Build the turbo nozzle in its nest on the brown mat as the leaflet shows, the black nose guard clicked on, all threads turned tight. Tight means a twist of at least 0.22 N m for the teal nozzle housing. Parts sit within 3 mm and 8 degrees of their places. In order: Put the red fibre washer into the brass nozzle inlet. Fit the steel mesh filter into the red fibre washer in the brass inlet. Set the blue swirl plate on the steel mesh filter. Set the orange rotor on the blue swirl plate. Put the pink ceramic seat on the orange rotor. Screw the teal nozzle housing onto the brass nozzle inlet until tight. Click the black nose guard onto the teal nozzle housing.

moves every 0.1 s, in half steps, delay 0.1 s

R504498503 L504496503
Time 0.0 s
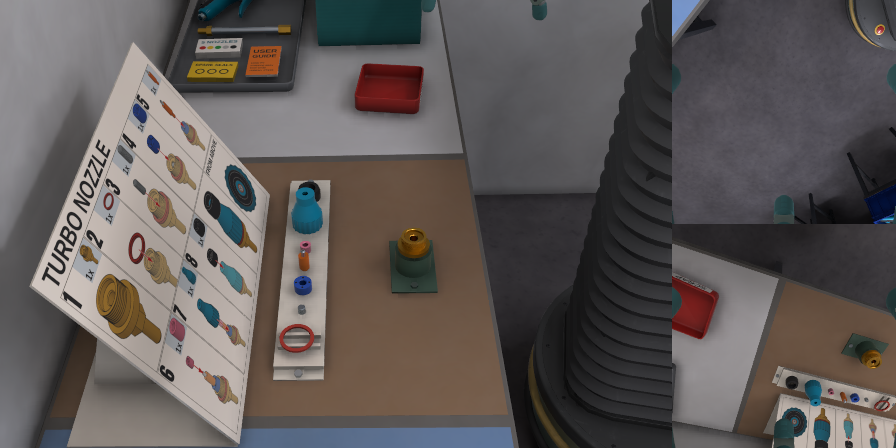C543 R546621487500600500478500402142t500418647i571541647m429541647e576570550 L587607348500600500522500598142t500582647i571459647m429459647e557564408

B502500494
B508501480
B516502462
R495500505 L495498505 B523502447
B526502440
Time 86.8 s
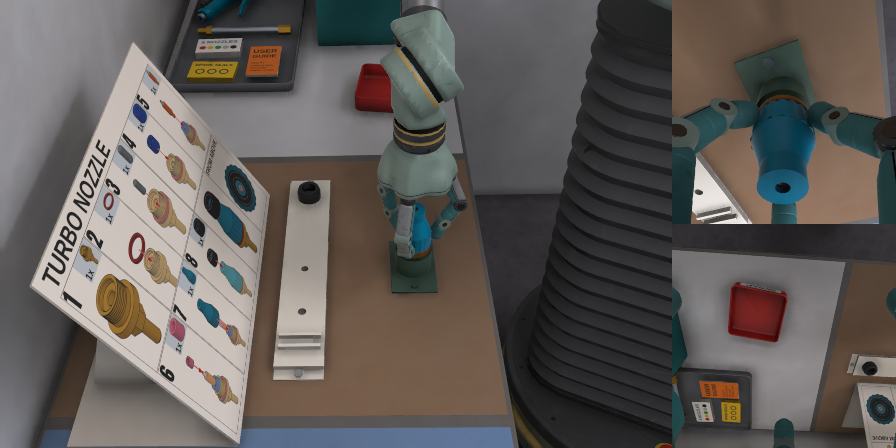C543 R536621518500600500454500411142t500418647i571541647m429541647e580570572 L520675427500600500598500517040t500527647i525485647m474485647e534588490

L502498500500506500500t500493497i487508495m514508495
L502498500500544500500i488507495m512506495
L502496500500588500500t500492497m513506495e498478491
L504496501500620500500
L502496500500632502500e497464483
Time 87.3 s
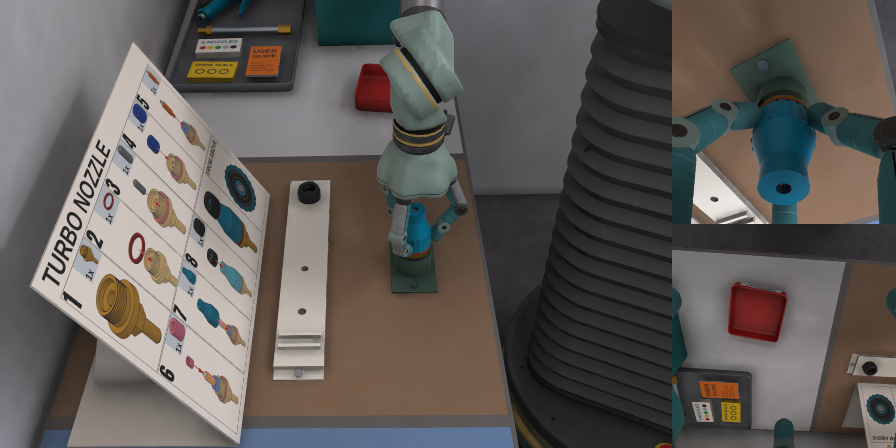C543 R536621518500600500454500411142t500418647i571541647m429541647e580569572 L520675427500600500599500487037t500526646i523487646m476487646e533585488

L502498500500634502500i488507495
L502498500500636500500e498464481
L504496501500636500500
L502496500500636500500
L504498501500636500500t500490496i486508494m515507494e498468479
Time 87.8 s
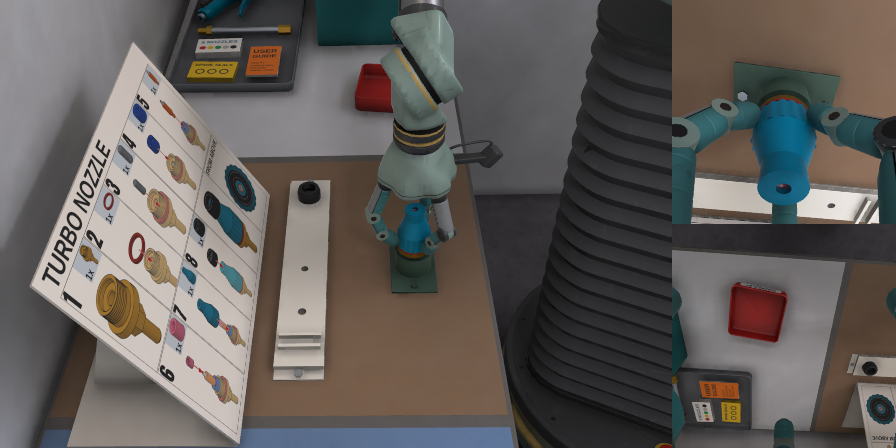C543 R536621518500600500454500411142t500418647i571541647m429541647e580570572 L520675427500600500543500410037t500526646i523487646m476487646e533577484

L504498501500636500500t500489496i484509493m517508493
L504496501500636500500i484510493
L504496501500636500500e499468475
L504496503500638500500m518507493
L504498503500638500500
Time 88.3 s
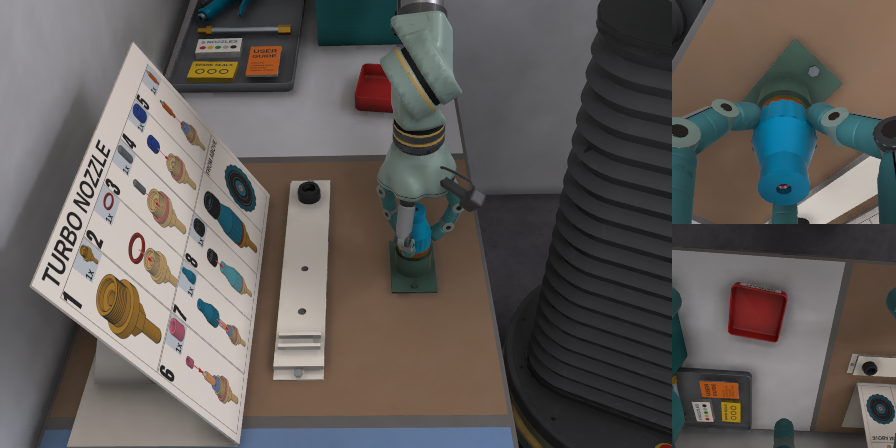C543 R536621518500600500454500411142t500418647i571541647m429541647e580570572 L520675427500600500448500415037t500526646i523487646m476487646e532570478

L504498501500636500500e499468467
L504496501500636500500
L504496503502636500500t500488496i487511493m519505493
L504498503500630500500m520502493e499490485
L504498503500594500500i491516494m522499493
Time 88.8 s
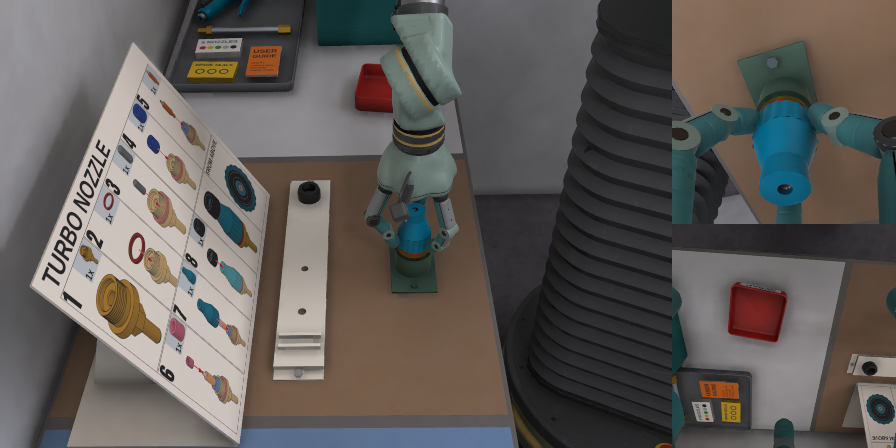C543 R536621518500600500454500411142t500418647i571541647m429541647e580570572 L519675427500600500400500497037t500527646i519482646m474493646e532563471

L504496501500552500500t500488495i492521493m521495493
L504496499500520500500i494525493m521491494
L503496496
hold
hold
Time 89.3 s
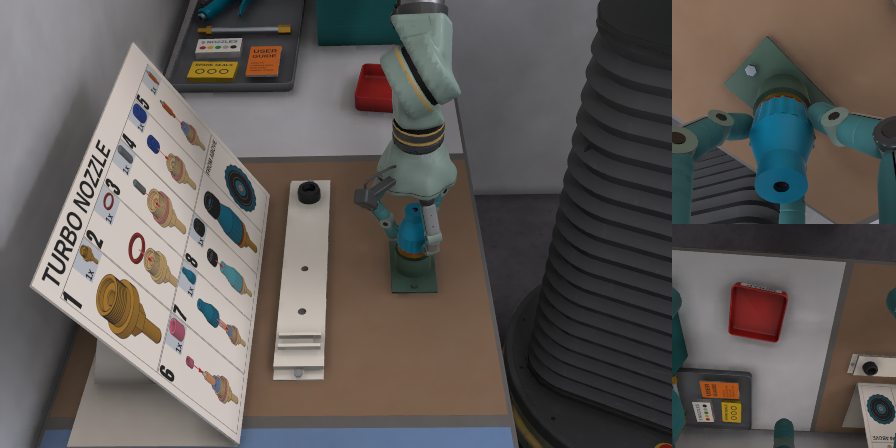C543 R536621518500600500454500411142t500418647i571541647m429541647e580569572 L520675428500600500404500527037t500527646i518479646m476496645e532563472

hold
Lt500494498i496513497m510496498
Lt500501500i499500500m500501500
Lt500501500i501499500m499499500
Lt500502500i503499500m499497500
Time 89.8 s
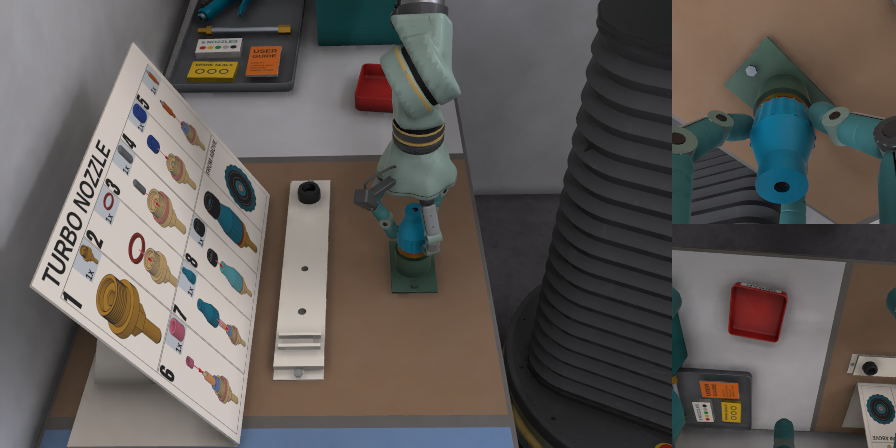C543 R536621518500600500454500411142t500418647i571541647m429541647e580569572 L520675427500600500404500528039t500528646i517477646m474497645e532563471

Lt500503500i505499500m498496500
Lt500508500i510499500m494492500
Li510502501m492491501
Li508503501m496489501
Li505504500m500492501
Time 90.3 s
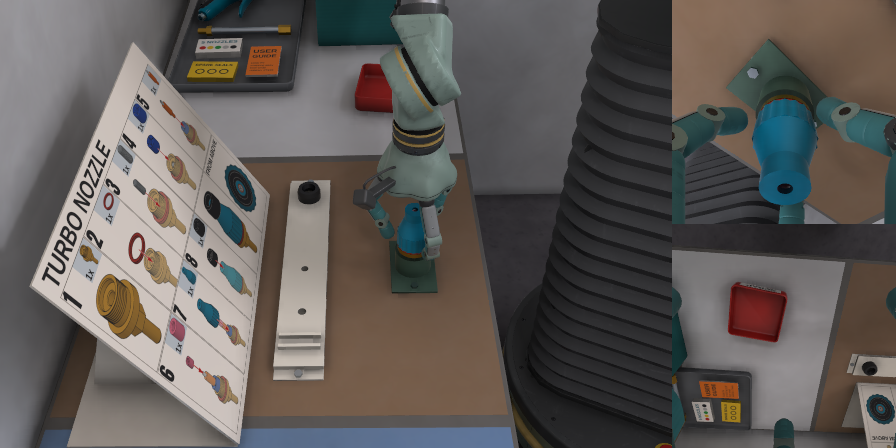C543 R536621518500600500454500411142t500418647i571541647m429541647e580569572 L520675427500600500404500529053t500535646i526477646m467490646e532563471

hold
L504490503
L504474501i501501500m501499500
L504454501
L502434500
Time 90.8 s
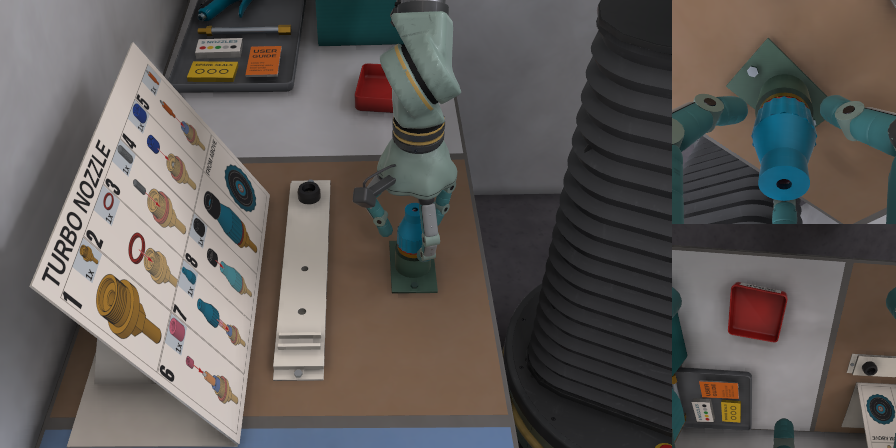C543 R536621518500600500454500411142t500418647i571541647m429541647e580570572 L519673427500600500404500529058t500537646i531481646m468482647e534560472

L496426507t500496500i497502500m504502500
L484424517
L464440537500502500500t500496500i496502500m504502500
L439466559t500499500i499501500
L418496577t500495499i493504498m507504498
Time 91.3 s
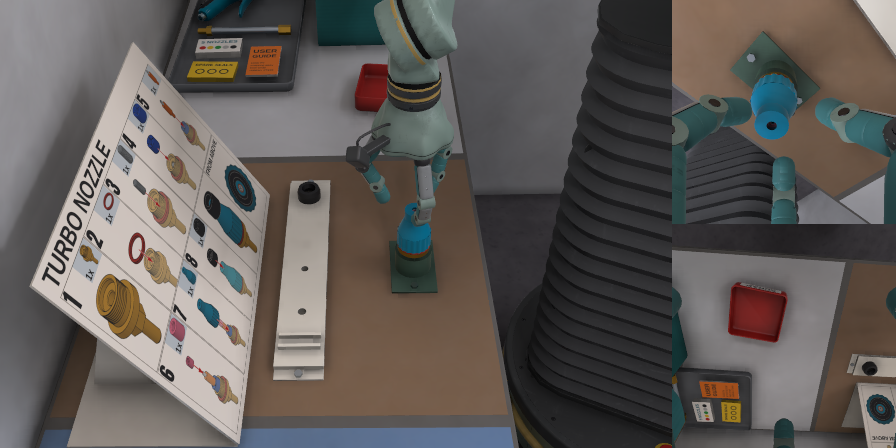C543 R536621518500600500454500411142t500418647i571541647m429541647e580569572 L516659431500600500404500529049t500532646i528484646m472484646e540554478

L411520583500502500500t500499500i498501500m502501500
L411534585500504500500t500494499i493504498m508505498
L413542584t500501501i502499501m498499501
L416548580
L420554579500502502500
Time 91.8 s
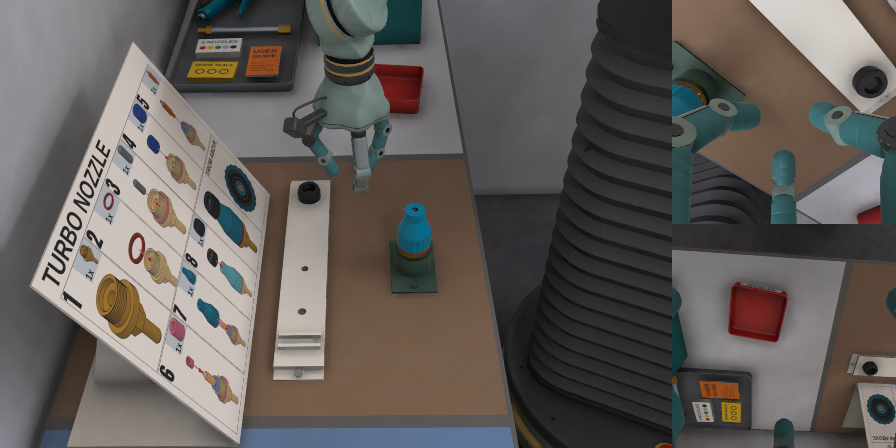C543 R536621518500600500454500411142t500418647i571541647m429541647e580569572 L497665449501600500405501531040t500529646i524486645m476486646e539567489

L430556569
L443554556
L462546537502502502500
L482538519
L494526507
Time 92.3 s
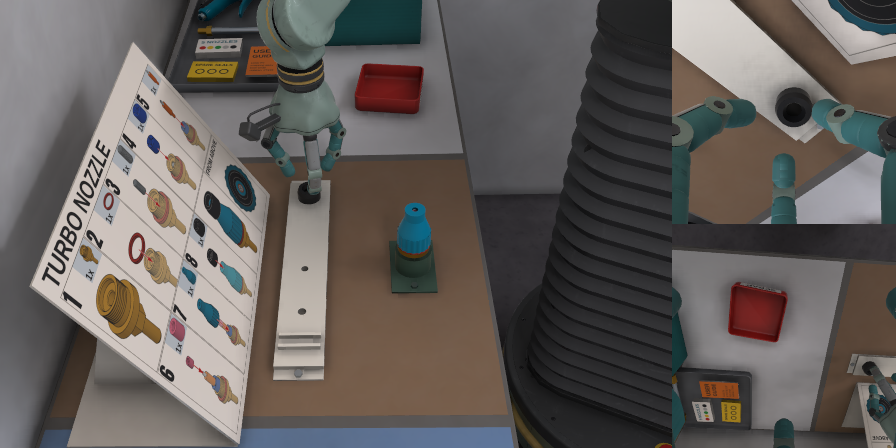C543 R536621518500600500454500411142t500418647i571541647m429541647e580569572 L483677461501600500405501532045t500531647i527485646m474485647e536581491

hold
hold
hold
hold
L508504502
L512512502
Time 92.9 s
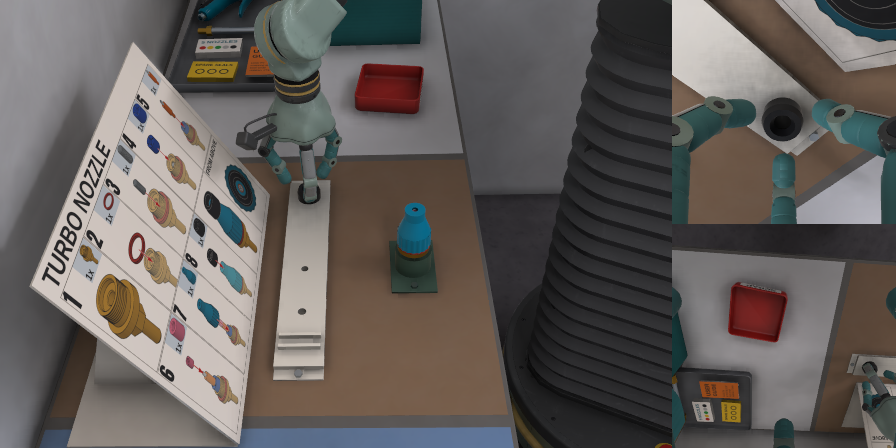C543 R536621518500600500454500411142t500418647i571541647m429541647e580569572 L483680462500600500405500532045t500531647i527485646m474485647e535583491

L512520502
L508520502t500495500i497502500m503502500
L504518501m504502500
L502512500t500495500i496502500m504502500
Lt500495500i496502500m504502500
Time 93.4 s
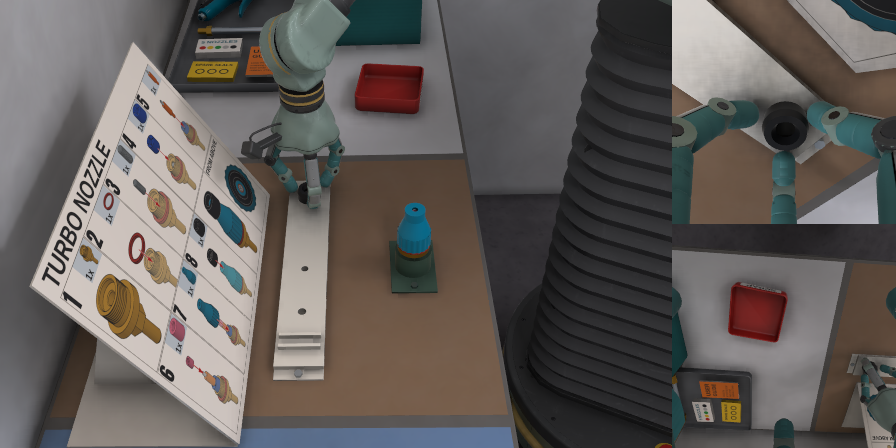C543 R536621518500600500454500411142t500418647i571541647m429541647e580569572 L484684462500600500405500532037t500526647i524486646m477487647e535586492

Lt500495500m504503500
Lt500495500i497502500m504503500
L504498501t500499500i496502500m500501500
Lt500497498i498501499m503502498
Lt500492496i492505496m510506495
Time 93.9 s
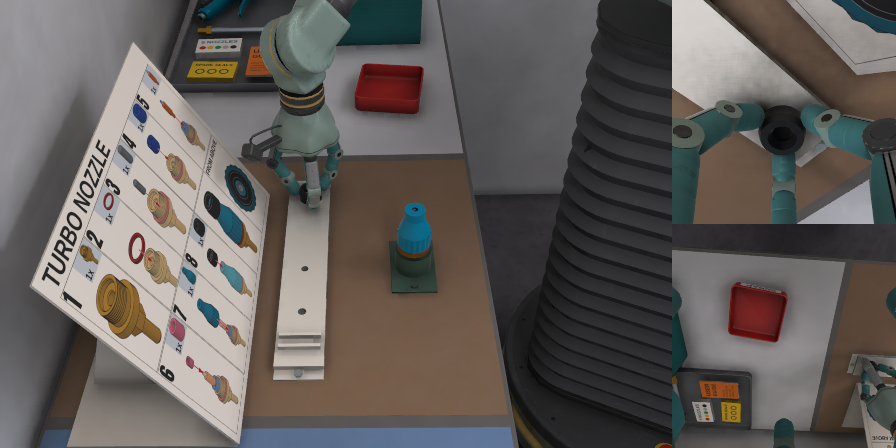C543 R536621518500600500454500411142t500418647i571541647m429541647e580569572 L484684462500600500405500532031t500522647i521488647m479488647e535586491

Lt500487494i486508493m516509492
Lt500487495i485509493m517510492
L502490500t500477488i473516483m528516482
L502476500t500466478i460523466m540524465
L510460492t500462472i456525457m544526457
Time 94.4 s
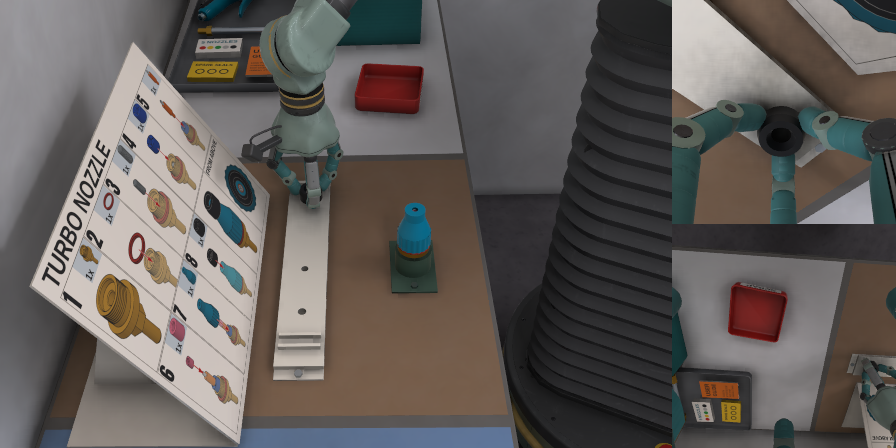C543 R536621518500600500454500411142t500418647i571541647m429541647e580569572 L484684462500600500405500532026t500519645i520489646m482489645e535585492

L525448479i455524457
L545440462
L563436446t500464474e511430486
L573434434m543527457
L581436427
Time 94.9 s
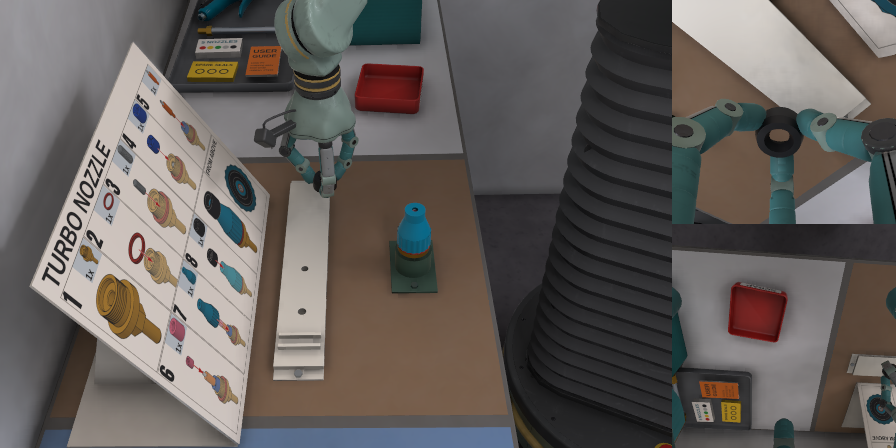C543 R536621518500600500454500411142t500418647i571541647m429541647e580569572 L493672453500600500405499532026t500518645i521489645m482488645e538572490

L584438424
L586442422
L585444424
L584450424t500465475i454523457
L578460431
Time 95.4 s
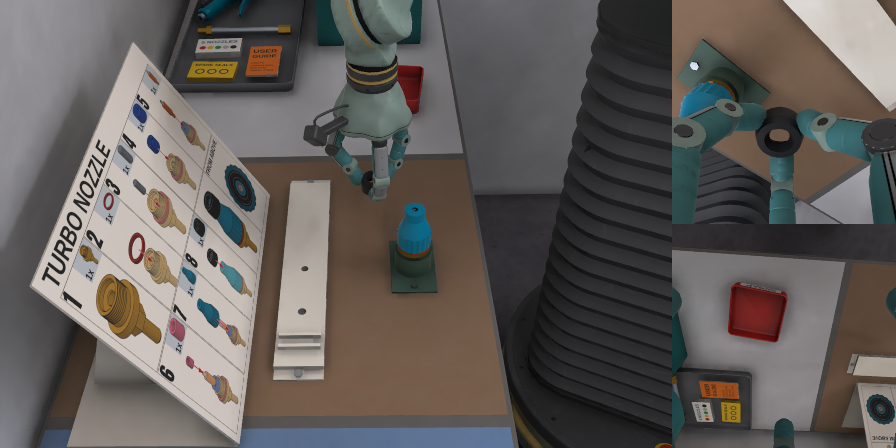C543 R536621518500600500454500411142t500418647i571541647m429541647e580569572 L510660436499600500405499532026t500518645i520489645m482488645e540556482

L568474441
L549492459
L527508477
L512514490
hold
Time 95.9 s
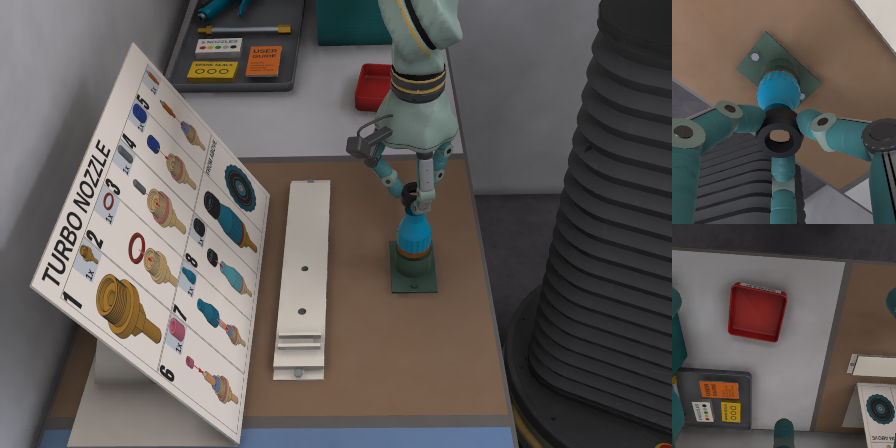C543 R536621518500600500454500411142t500418647i571541647m429541647e580569572 L519659427500600500405500532026t500518645i520488645m482489645e540552474

L504504501
hold
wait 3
Li455524456
L502498502
hold
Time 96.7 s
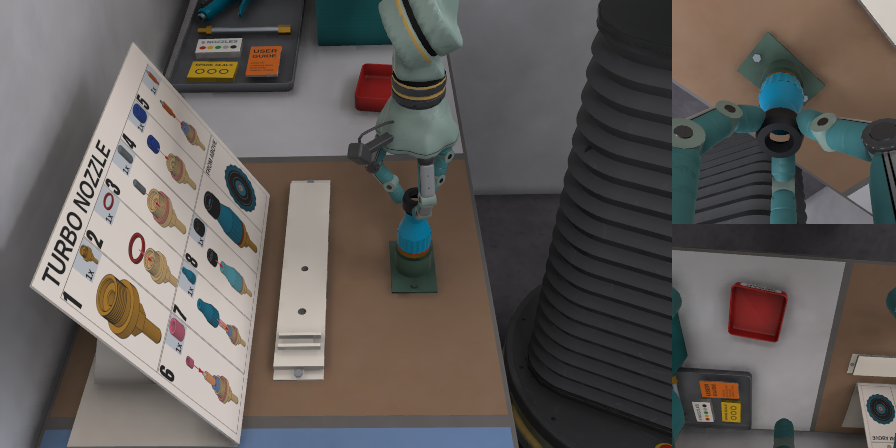C543 R536621518500600500454500411142t500418647i571541647m429541647e580569572 L519660427500600500405500532026t500518645i520488645m481489645e539552474

hold
L502500500
L502504500e496506497
L502510500e493510496
L502514500e491514496
L502514498t500465476m544525456e490516498
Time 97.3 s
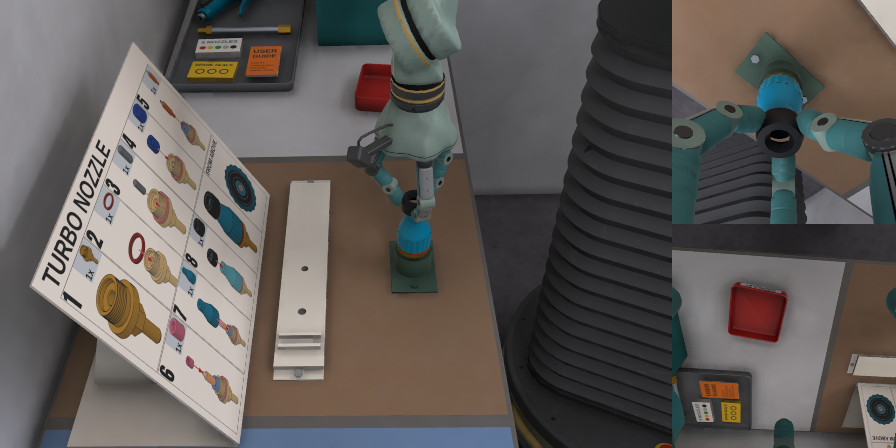C543 R536621518500600500454500411142t500418647i571541647m429541647e580570572 L519662428500600500405500532025t500518645i519488645m481489645e539553474

L502516498e490518500
L502520500e488520499
L502522500e486520499
L502520500e488520499
L504524501i456523458m545524457e486524499
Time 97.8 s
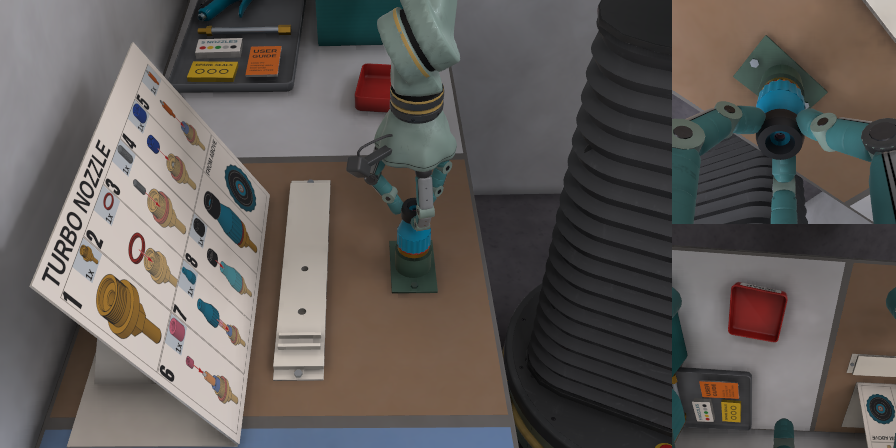C543 R536621518500600500454500411142t500418647i571541647m429541647e580570572 L519664427500600500405500532025t500518645i519488645m481489645e537555473

L502530500t500464473i457526459m544525457e486526499
L502530502e486526499
L502530500e486524499
L502528500e488522499
L502518500e492514500
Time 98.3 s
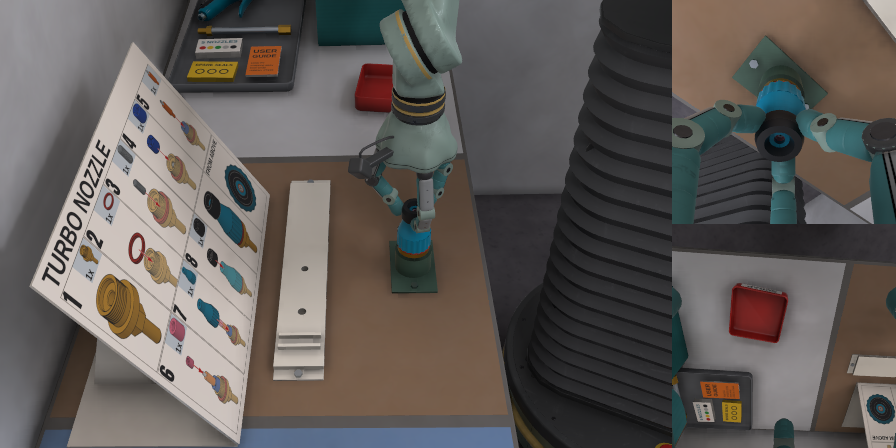C543 R536621518500600500454500411142t500418647i571541647m429541647e580570572 L519665427499600500405499532025t500518644i520489644m481489644e536556473

L502506500e498506502
L502498500e502500502
L502492500
L502490500
L502488500
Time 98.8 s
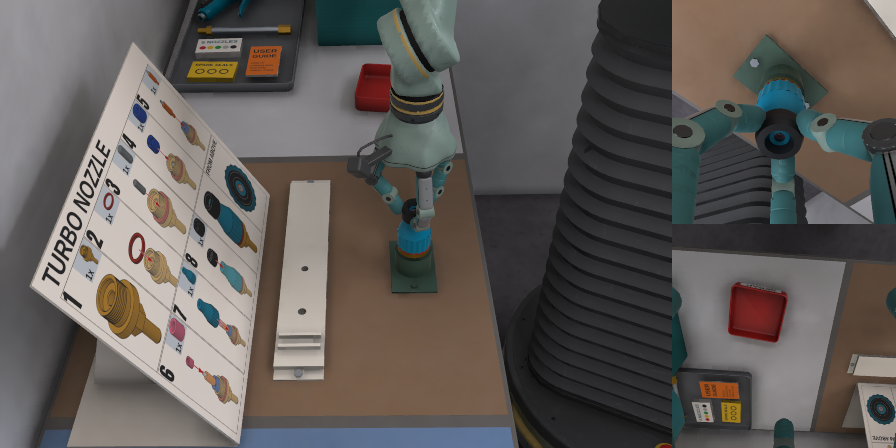C543 R536621518500600500454500411142t500418647i571541647m429541647e580570572 L519664427500600500405500532025t500518644i520489645m482489645e537555473

hold
hold
hold
hold
hold
hold
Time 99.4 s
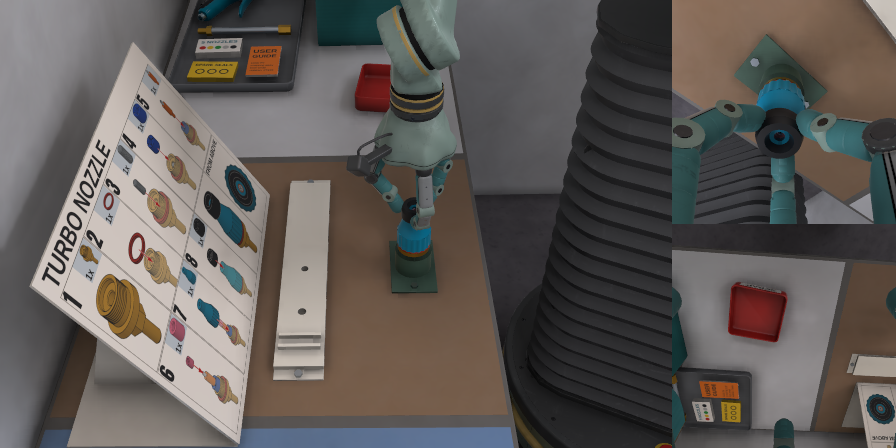C543 R536621518500600500454500411142t500418647i571541647m429541647e580570572 L519664427500600500405500532025t500518644i520489645m482488645e538555473

L502498500
L504500503500500500500t500472482i463521472m536522471
L504502503t500490495i485508493m514509493
Lt500501500i500500501m500500501
L502500500t500501500i501499500m499499500
L502498500t500502500i502499500m498499500
Lt500503499i503499499m497499499
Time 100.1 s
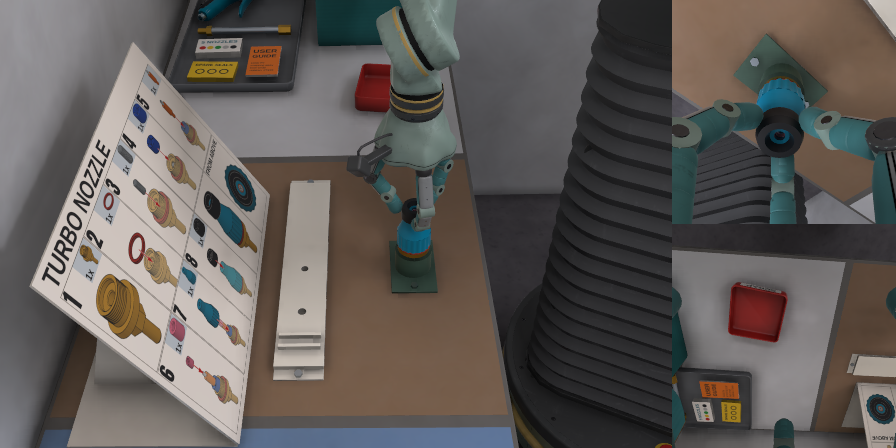C543 R536621518500600500454500411142t500418647i571541647m429541647e580570572 L519664428501600500405501532031t500521645i522487646m479487646e537555474

Lt500513501i510495500m490495500
Lt500513502i509495501m490495501
Li505496501m493496501
Lt500504501
L504494501m499500500
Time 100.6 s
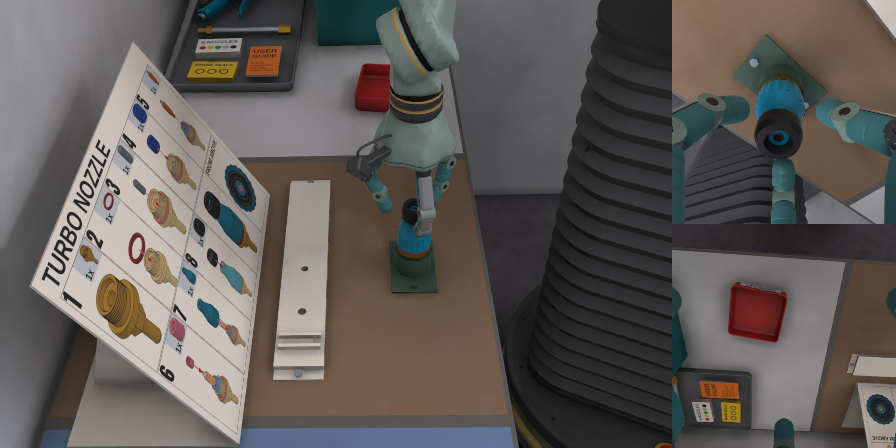C543 R536621518500600500454500411142t500418647i571541647m429541647e580570572 L519664428500600500405500532054t500535646i531482646m469482646e537555473

L502482500t500501500
L502464500t500501500
L504440503
L505420507
L504410521
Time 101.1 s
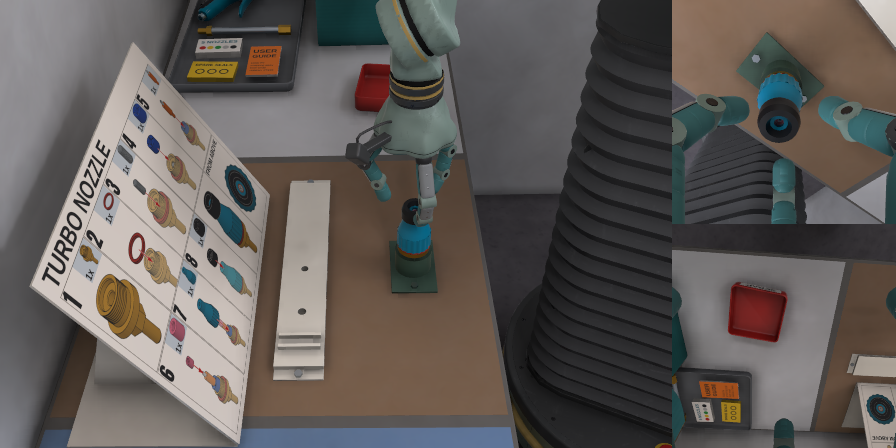C543 R536621518500600500454500411142t500418647i571541647m429541647e580570572 L518658428500600500405500532055t500536647i531482646m469482646e539552474

L504412531
L502428537
L503446535
L503468525
hold
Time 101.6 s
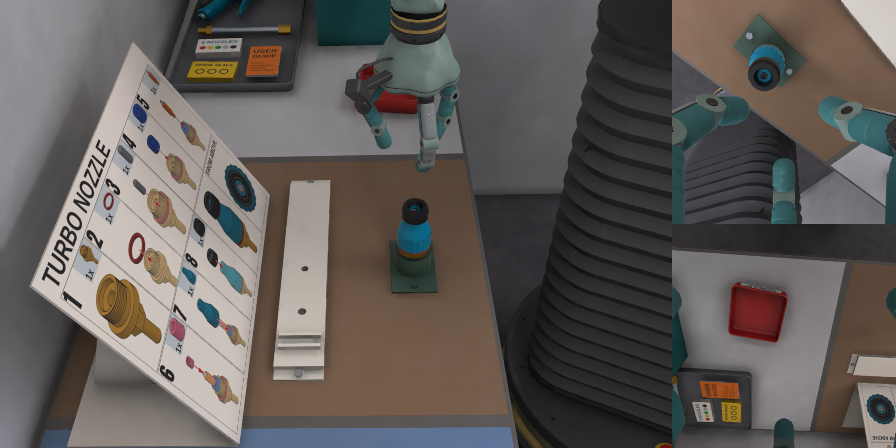C543 R536621518500600500454500411142t500418647i571541647m429541647e580570572 L519642435500600500405500532055t500536647i531482646m469482646e551543482

hold
hold
hold
hold
hold
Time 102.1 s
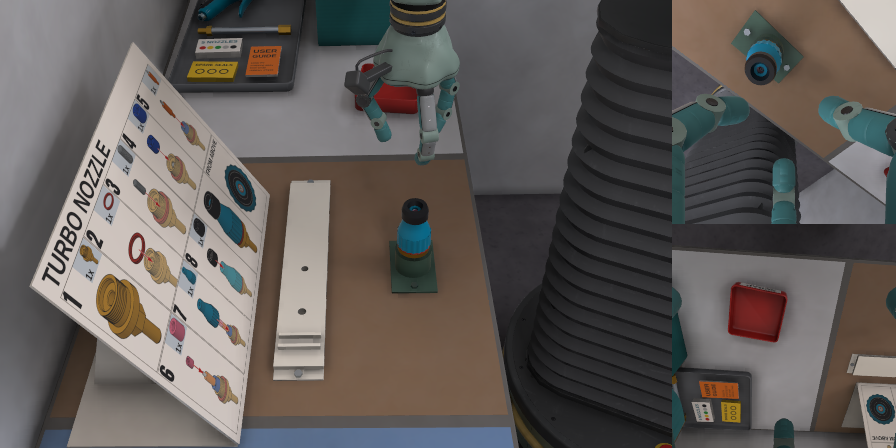C543 R536621518500600500454500411142t500418647i571541647m429541647e580570572 L519642435500600500405500532055t500536647i531482646m469482646e552543483

hold
hold
hold
hold
hold
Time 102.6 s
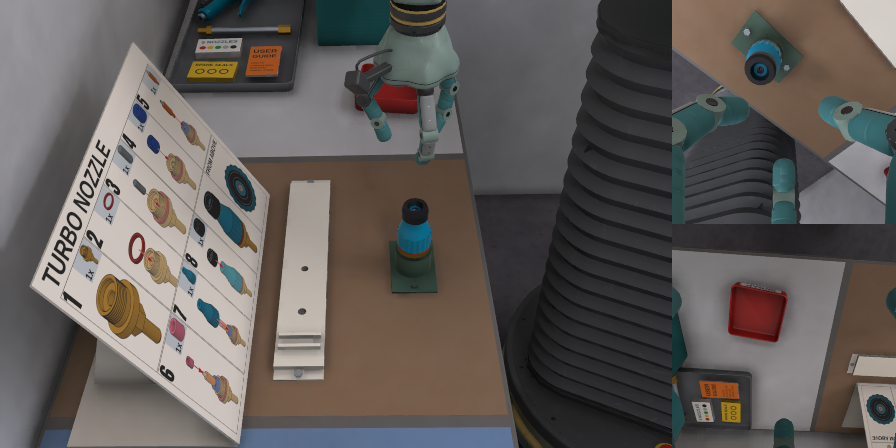C543 R536621518500600500454500411142t500418647i571541647m429541647e580570572 L519642435500600500405500532055t500536647i531482646m469482646e552543483

done
